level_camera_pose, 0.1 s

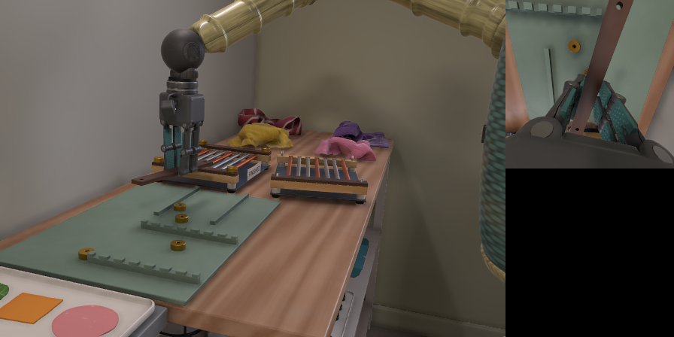R -139 258 1041, 0 100 0, -85 0 52, 26. Base. Camera 366, 1 24 97, 100 -5 0
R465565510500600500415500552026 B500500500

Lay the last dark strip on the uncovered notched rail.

R476565522500600500423500564015
